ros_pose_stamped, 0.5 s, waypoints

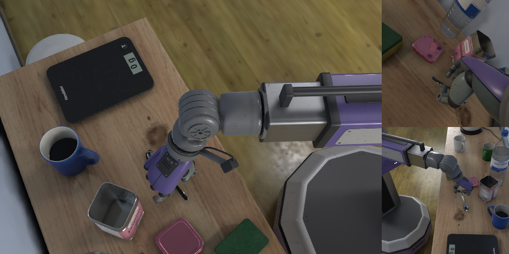R 609 214 28, -13 -18 -98, 58 78 -22, 6, tips 17 30 104, 18 65 104, 6 36 87, -9 31 78, -18 32 70. Camera 516 449 851, 11 -41 -91, -97 -24 -1
pose: {position: {x: 0.6091, y: 0.2142, z: 0.0284}, orientation: {x: -0.312, y: -0.943, z: 0.106, w: 0.032}}
gripper: {position: 0.0061}
thumb: {thumb_x: 0.0172, thumb_y: 0.0297, thumb_z: 0.1042}
index: {index_x: 0.0182, index_y: 0.0651, index_z: 0.1043}
middle: {middle_x: 0.0064, middle_y: 0.0363, middle_z: 0.0871}
ring: {ring_x: -0.0087, ring_y: 0.0313, ring_z: 0.0780}
little: {little_x: -0.0183, little_y: 0.0322, little_z: 0.0704}

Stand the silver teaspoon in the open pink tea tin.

pose: {position: {x: 0.6091, y: 0.2137, z: -0.0016}, orientation: {x: -0.312, y: -0.943, z: 0.106, w: 0.032}}
gripper: {position: 0.0059}
thumb: {thumb_x: 0.0172, thumb_y: 0.0296, thumb_z: 0.1042}
index: {index_x: 0.0178, index_y: 0.0652, index_z: 0.1042}
middle: {middle_x: 0.0064, middle_y: 0.0355, middle_z: 0.0868}
ring: {ring_x: -0.0088, ring_y: 0.0312, ring_z: 0.0776}
little: {little_x: -0.0176, little_y: 0.0325, little_z: 0.0709}
